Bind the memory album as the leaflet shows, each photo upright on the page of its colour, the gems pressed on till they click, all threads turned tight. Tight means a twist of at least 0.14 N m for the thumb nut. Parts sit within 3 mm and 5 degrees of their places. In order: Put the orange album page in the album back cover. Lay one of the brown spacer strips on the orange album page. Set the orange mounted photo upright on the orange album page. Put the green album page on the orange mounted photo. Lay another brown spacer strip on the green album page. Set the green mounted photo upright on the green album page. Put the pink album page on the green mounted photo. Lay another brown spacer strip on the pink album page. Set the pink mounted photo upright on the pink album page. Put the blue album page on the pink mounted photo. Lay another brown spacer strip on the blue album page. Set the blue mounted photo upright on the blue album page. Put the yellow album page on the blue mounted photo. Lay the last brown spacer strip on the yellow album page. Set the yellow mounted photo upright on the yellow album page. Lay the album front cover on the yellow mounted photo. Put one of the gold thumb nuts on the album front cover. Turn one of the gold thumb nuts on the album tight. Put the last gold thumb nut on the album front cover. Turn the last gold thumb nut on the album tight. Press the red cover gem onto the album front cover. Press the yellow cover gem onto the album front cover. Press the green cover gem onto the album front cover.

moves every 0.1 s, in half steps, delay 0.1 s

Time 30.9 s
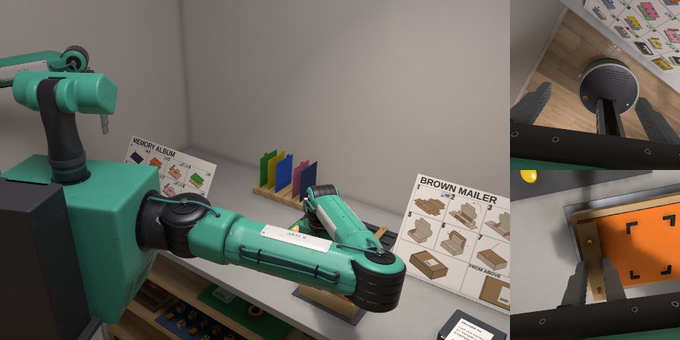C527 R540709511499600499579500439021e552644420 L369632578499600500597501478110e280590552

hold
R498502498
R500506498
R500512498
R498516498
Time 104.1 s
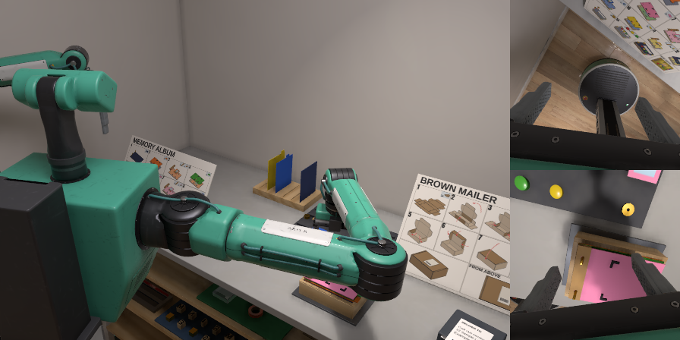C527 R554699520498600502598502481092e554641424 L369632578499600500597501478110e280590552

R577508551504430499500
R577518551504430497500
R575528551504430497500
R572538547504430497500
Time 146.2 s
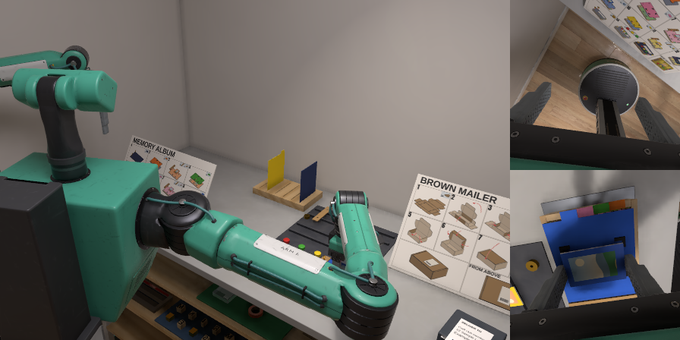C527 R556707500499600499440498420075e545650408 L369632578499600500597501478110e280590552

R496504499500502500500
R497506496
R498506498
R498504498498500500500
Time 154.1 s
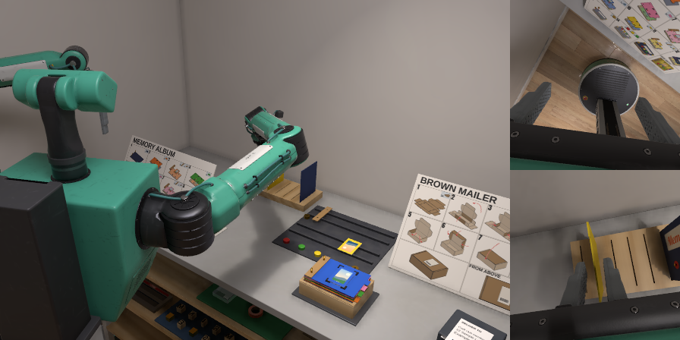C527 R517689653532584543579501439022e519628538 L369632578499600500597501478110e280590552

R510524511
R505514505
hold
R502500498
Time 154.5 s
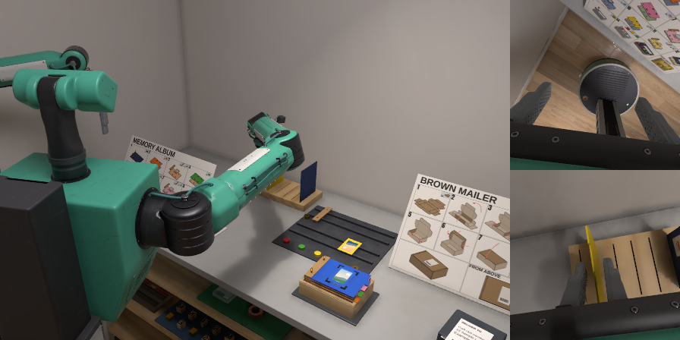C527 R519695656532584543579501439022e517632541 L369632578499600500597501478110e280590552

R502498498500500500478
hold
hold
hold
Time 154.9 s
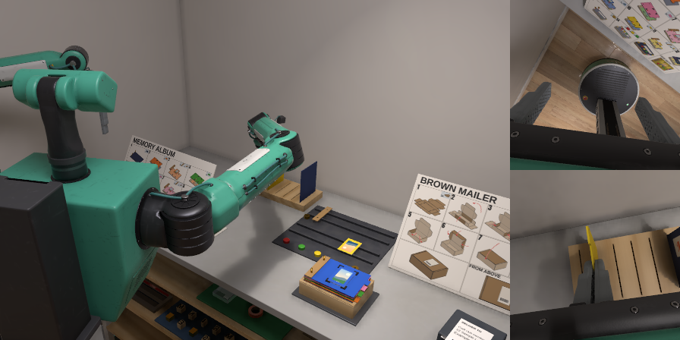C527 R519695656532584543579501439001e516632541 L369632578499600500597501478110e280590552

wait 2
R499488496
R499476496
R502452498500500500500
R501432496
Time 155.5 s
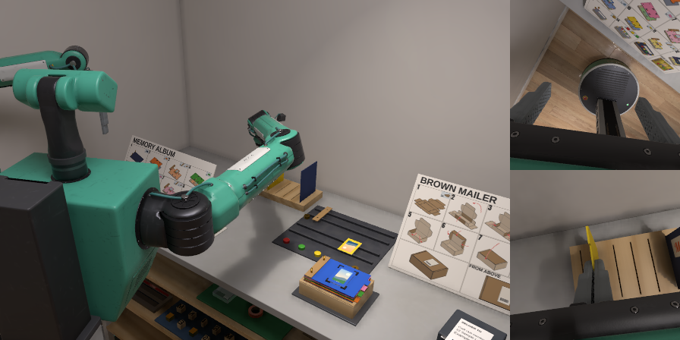C527 R519692656532584543579501439001e517631540 L369632578499600500597501478110e280590552

R501410496
R499398496
R500392498
R501392496
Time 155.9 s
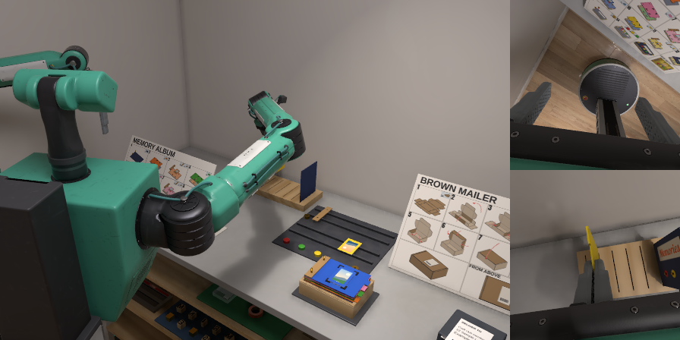C527 R520672656532584543579502439001e517623539 L369632578499600500597501478110e280590552

R504400487503500504500
R508414472505500507500
R518442447512500514500
R523470426518500522500e590492415
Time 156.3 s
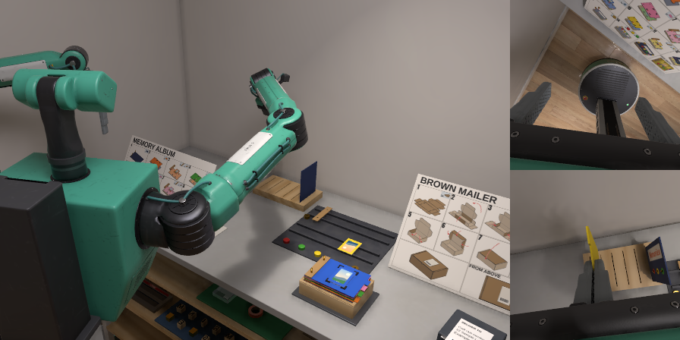C527 R521653652529584546579506439001e518615536 L369632578499600500597501477110e280590552

R528492408521500527500e602508393
R527502401523500529500
R526510399521500527500
R524514399521500527500
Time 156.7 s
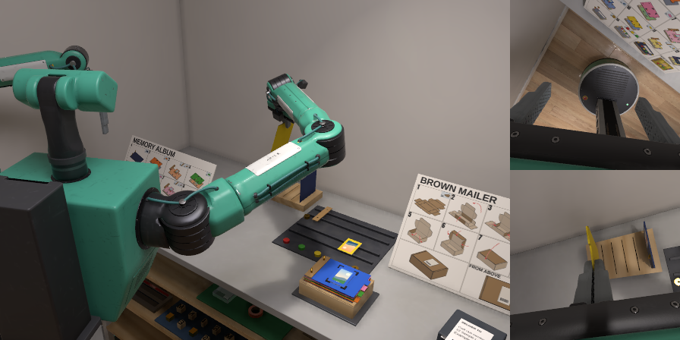C527 R527651633513580559575530441001e540615514 L369632578499600500597501478110e280590552

R523518399520500525500
R522518397518498525500
R522518397518498523500
R522520397518500523500
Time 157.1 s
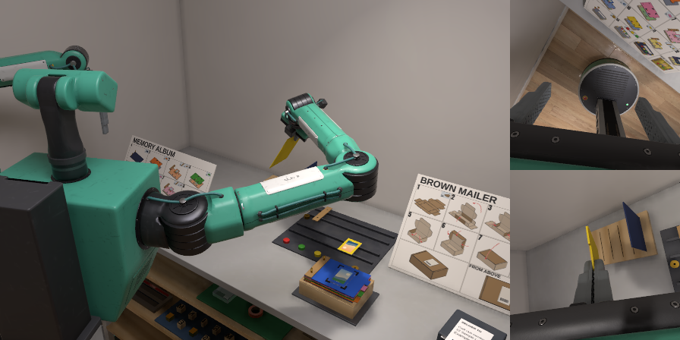C527 R532654612499572569568552447001e555625487 L369632578499600500597501478110e280590552

R522524397518500523500
R522524397516500522500
R522524399515498520500
R522524399515498520500
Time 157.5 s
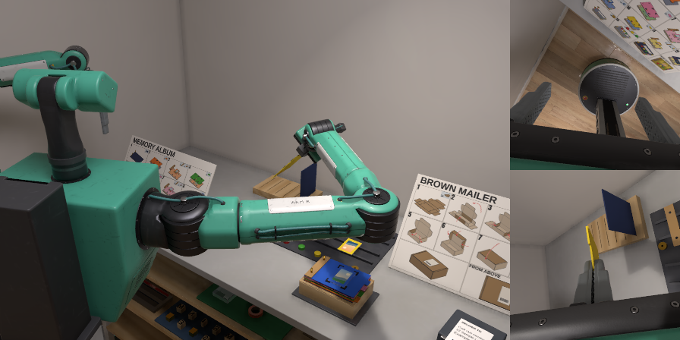C527 R537659590488562578558568455001e560634460 L369632578499600500597501478110e280590552

R522526399515500520500
R521526400515500518500
R522526399513500518500e468524390 Le500500502
R522526399513498516500e461530395
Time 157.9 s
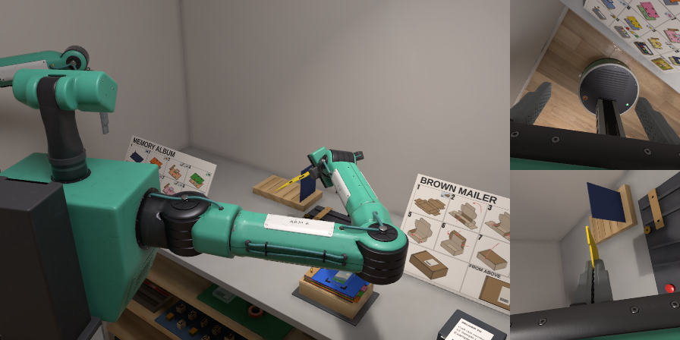C527 R543665569481551584547580463001e556639433 L369632578499600500597501478110e280590552

R523528401513498516500e456536402
R523530401513500516500e449544407
R523528401512500514500
R522528399510498513500
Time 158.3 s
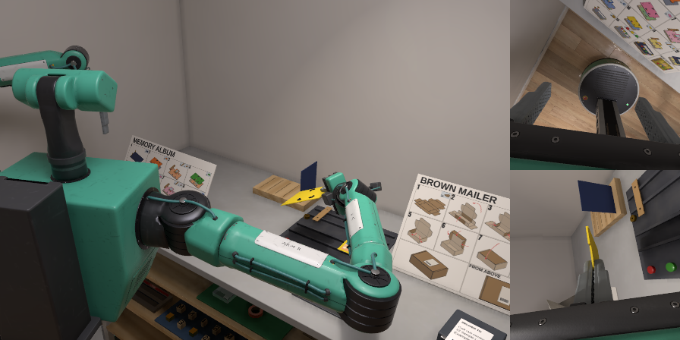C527 R549671548475540588537588471001e547647410 L369632578499600500597501477110e280590552

R524532399508498513500
R525530403510500511500e436564439
R527532401508500511500e433564446
R527532401508500511500
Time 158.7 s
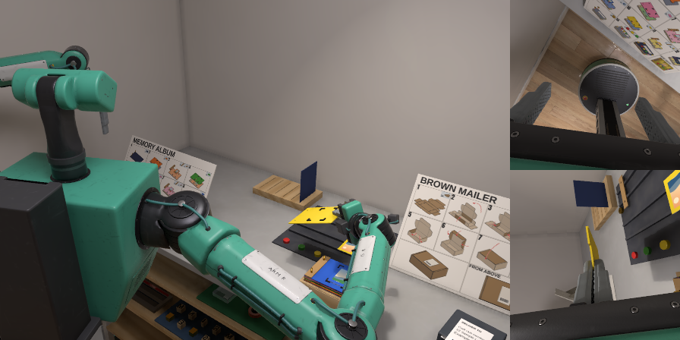C527 R555678527472531591529593477001e533659394 L369632578499600500597501478110e280590552

R525534403507500509500
R527536403505500507500
R526534409505498505500e454532477
R524534419505498505500e463530484
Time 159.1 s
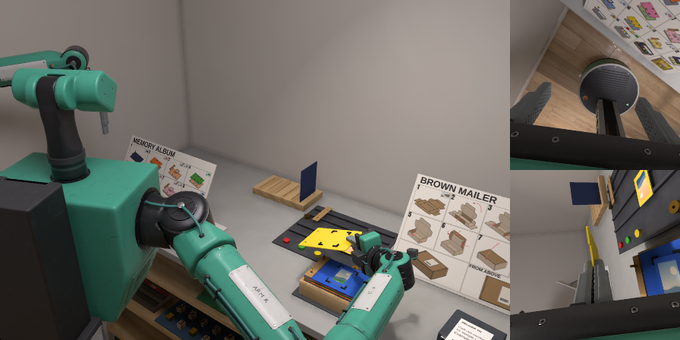C527 R561686506470524592522596482001e520669385 L369632578499600500597501478110e280590552

R516532445e476520492
R509528468e488514498
R502520486e496508501
R499512494
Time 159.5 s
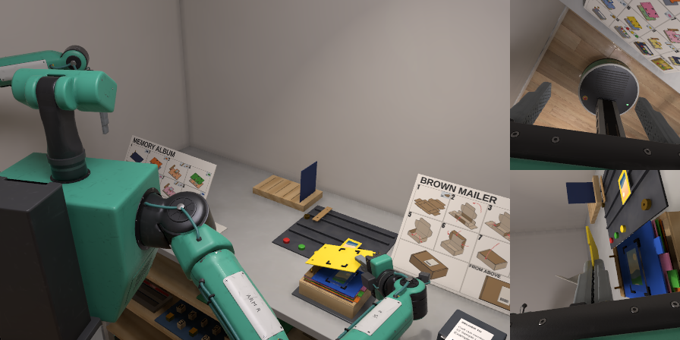C527 R565693496469522592520597484001e514674382 L369632578499600500597501478110e280590552

hold
hold
R498498500
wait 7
R496498501
hold
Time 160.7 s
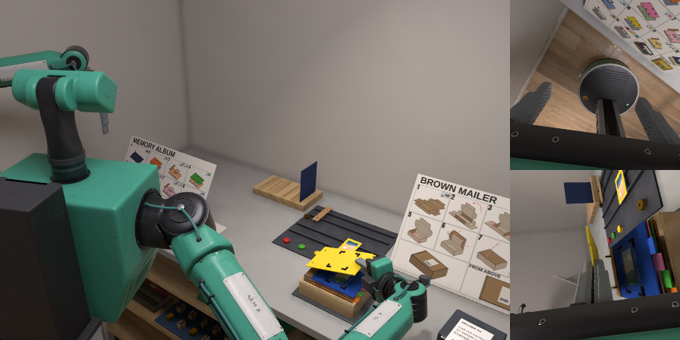C527 R565694496469522592521596484001e514675382 L369632578499600500597501478110e280590552

hold
hold
R498500498
R498506498500500502500
R498512498
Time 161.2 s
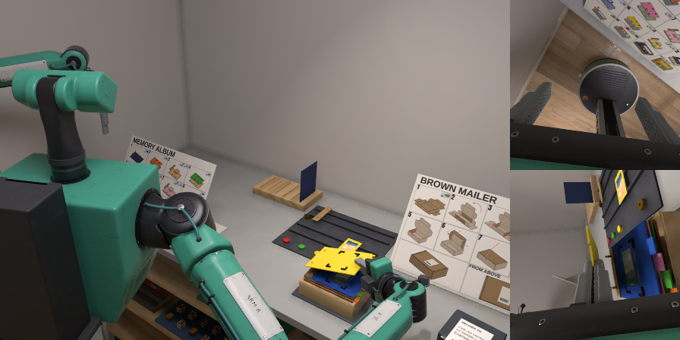C527 R564694496469522592520597484001e514675382 L369632578499600500597501478110e280590552

R498514498
R498512498
R497512496
R497512496
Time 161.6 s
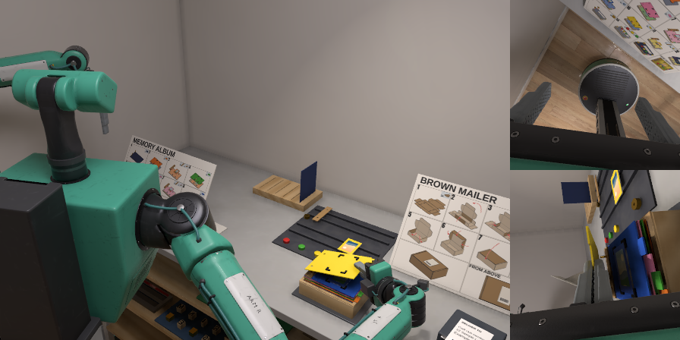C527 R564698496469522592520597484001e514676383 L369632578499600500597501478110e280590552

R498510498
R498508500
R498504498
R498500498
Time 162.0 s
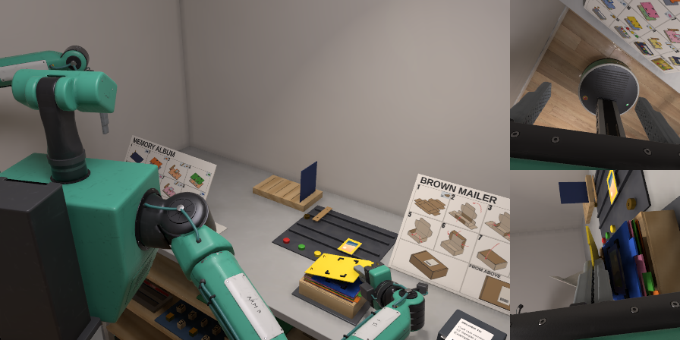C527 R564700496469522592520597484001e513677383 L369632578499600500597501478110e280590552

hold
hold
R498498498500500500540
R498498498500500500540
R498500498500500500539
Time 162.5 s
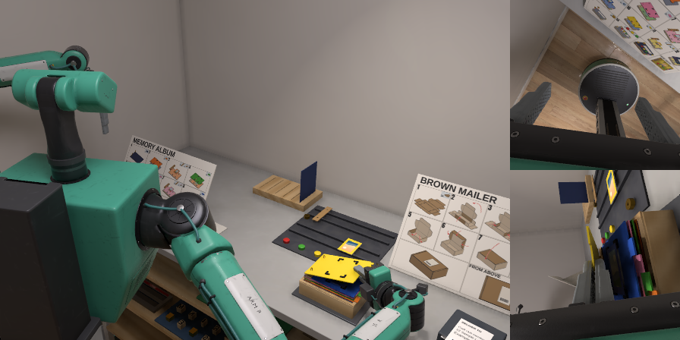C527 R564701496469522592520597484014e513677383 L369632578499600500597501478110e280590552

hold
hold
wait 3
R502498498
R507496493
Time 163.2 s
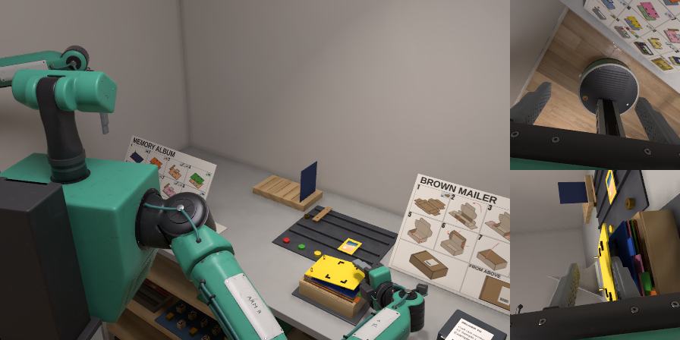C527 R564701496469522592520597484042e513677383 L369632578499600500597501478110e280590552

R514494486
R525494478
R526494476e507502507
R519496481
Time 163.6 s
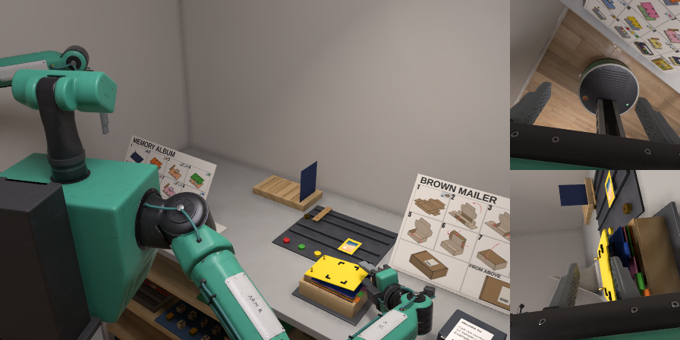C527 R568700493469522592520597484042e514676383 L369632578499600500597501478110e280590552

R510496488
hold
hold
hold
hold
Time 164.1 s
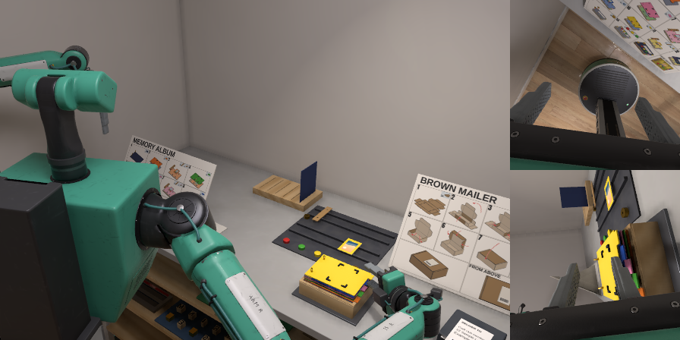C527 R571700491469522592520597484042e515676384 L369632578499600500597501478110e280590552

hold
R499488504498500498496
R496476513495498497500
R493468535491496493500
R491466560484494490500
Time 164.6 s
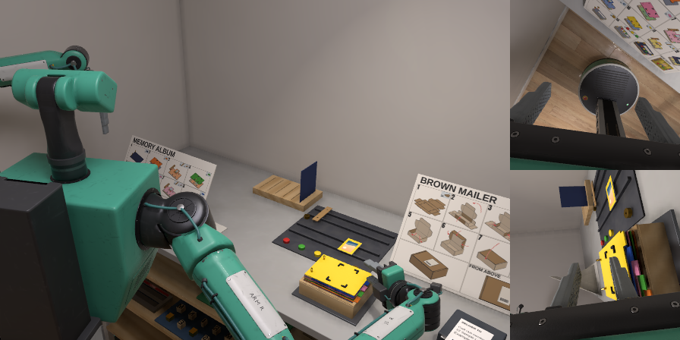C527 R571697493468525592521596481038e516674384 L369632578499600500597501478110e280590552

R489474585480494487500e562450531
R489484597475492486500e572446543
R490492601473492484500e580438556
R490496601473492482500e582430568
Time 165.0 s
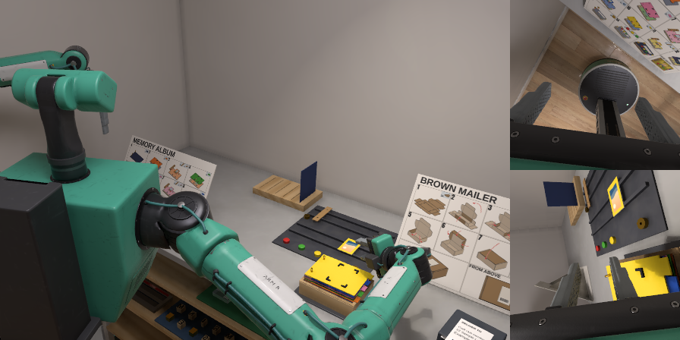C527 R569693511466542584532589468038e528664390 L369632578499600500597501478110e280590552

R488498603471492482500e580432581
R488502601471492482500e576438593
R488506601471492482500e569448602
R490508601473492482500
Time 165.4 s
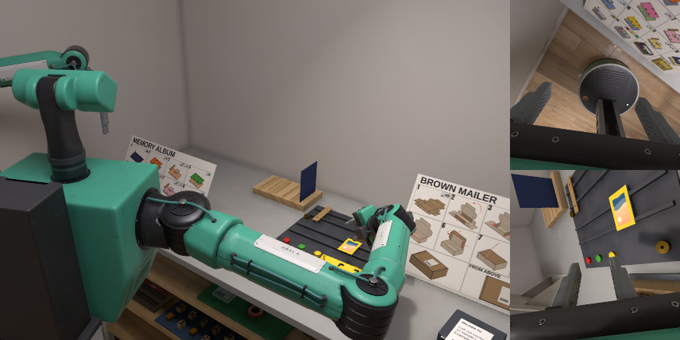C527 R566694534468563571545576453038e545650407 L369632578499600500597501477110e280590552

R489512599471490482500
R489514599471490482500
R489514599471492480500
R489514597471492480500
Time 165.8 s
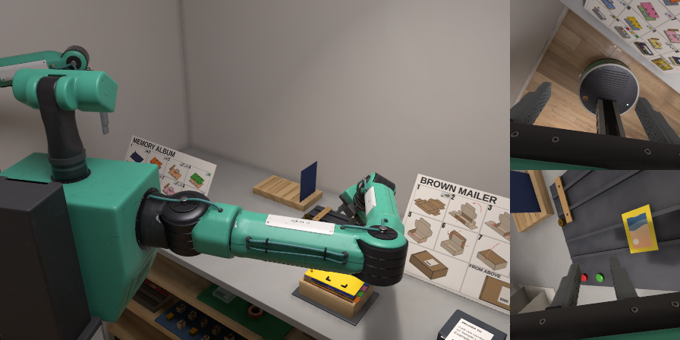C527 R564697555473581553558557442038e557641433 L369632578499600500597501478110e280590552

R489518595471492480500
R489520595471492482500e502466654
R489522595471490480500e491468659
R489520595471490480500
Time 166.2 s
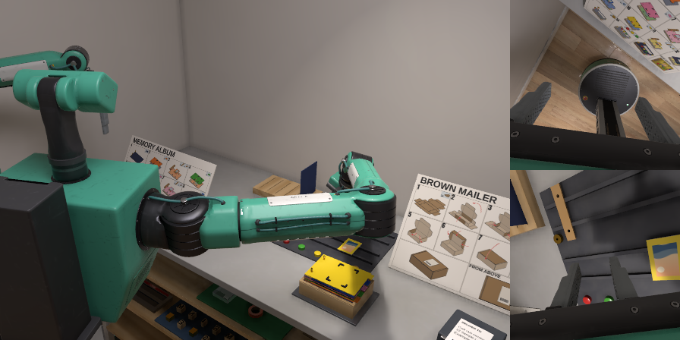C527 R562702576482593532569535436038e560635464 L369632578499600500597501478110e280590552

R484530594469490481500
R486532589469490481500
R484532577473492482500
R487532561477494485500
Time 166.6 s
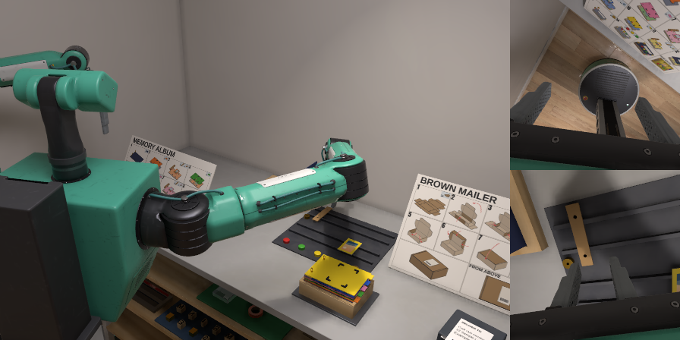C527 R559709596494599509577510437038e552631498 L369632578499600500597501478110e280590552

R492526536486496490500
R494518515
R498510500500500498500
hold
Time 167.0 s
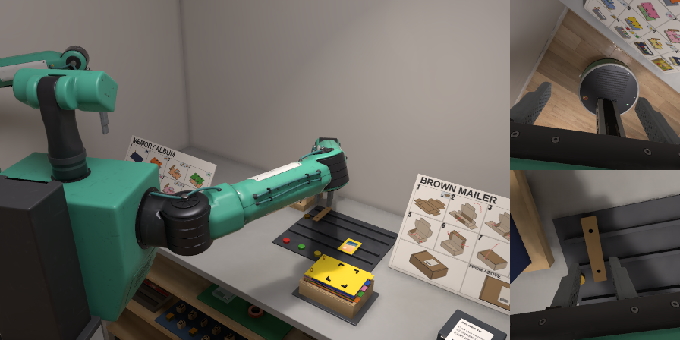C527 R558714604500600500579500438038e543634514 L369632578499600500597501477110e280590552

hold
hold
R500504498500500500496
R500514498
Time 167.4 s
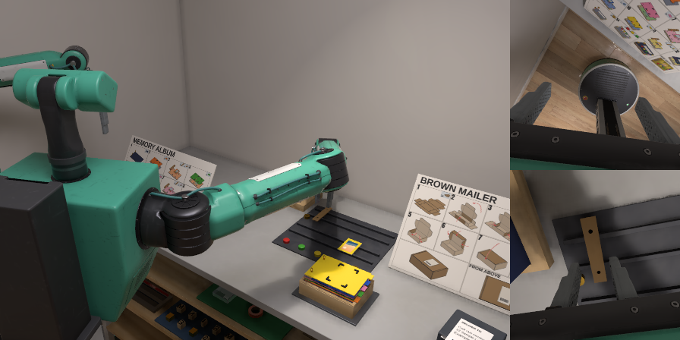C527 R558715604500600500579500438038e543634515 L369632578499600500597501478110e280590552

R500526498
R498534498
R498534500
R498528500
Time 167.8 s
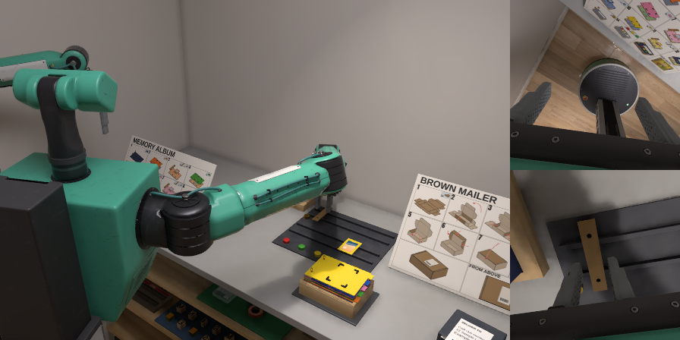C527 R558721604500600500579500438034e542637516 L369632578499600500597501478110e280590552

R498518498
R498508498
hold
hold
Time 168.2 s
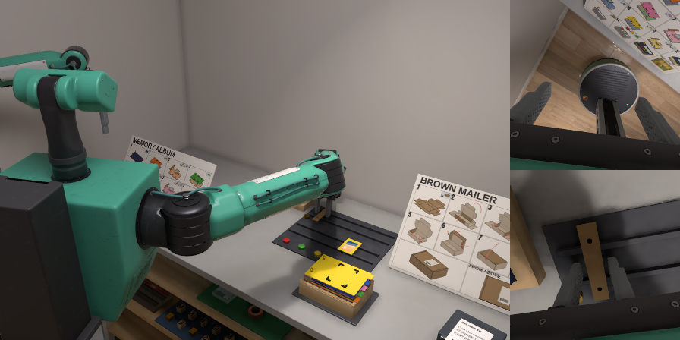C527 R558725604500600500579500438034e541640517 L369632578499600500597501478110e280590552

R500498498500498500479
hold
hold
hold
hold
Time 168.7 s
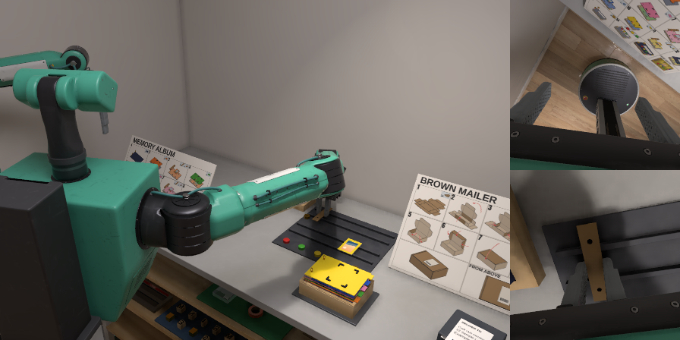C527 R558725604500600500579500439021e541640517 L369632578499600500597501478110e280590552

hold
R497488494
R496476490
R494460475
R491450455e526460457
R487448431e536456432
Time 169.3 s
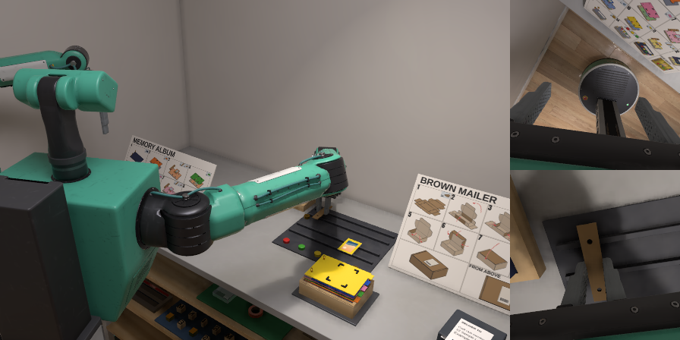C527 R558721602500600500579500439021e543637513 L369632578499600500597501478110e280590552

R482452414e539466417
R482460402
R482464400
R484468399
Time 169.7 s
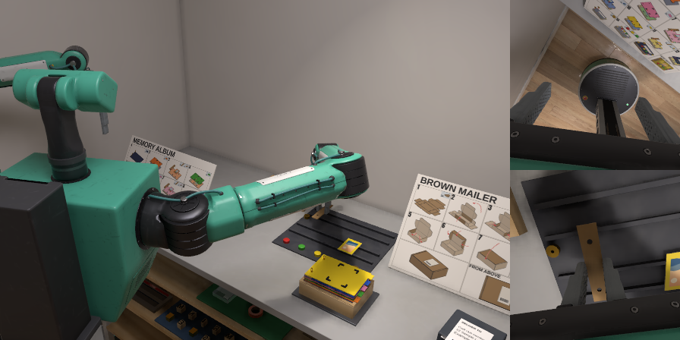C527 R555711585500600500579500439021e552629495 L369632578499600500597501478110e280590552

R484470397
R484474397
R483476395
R483478395
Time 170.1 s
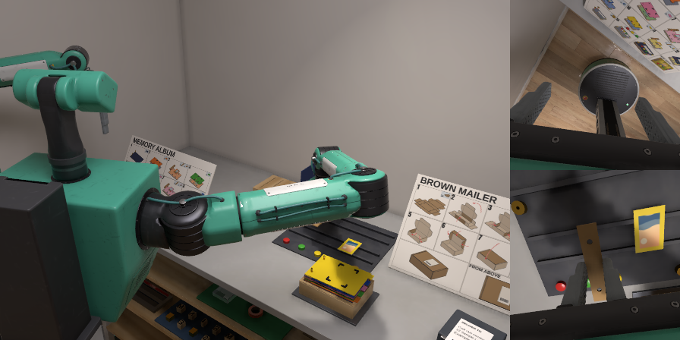C527 R552705564500600501579500439021e558630472 L369632578499600500597501478110e280590552

R483480395
R485482395
R485484395
R485488395498502500500
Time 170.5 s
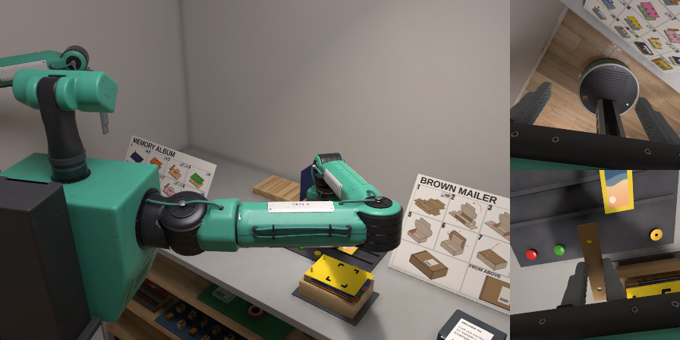C527 R549701541500600500579501439021e559636449 L369632578499600500597501478110e280590552

R485492393
R485498395496500501500e469550408
R489504403e466550410
R490512427
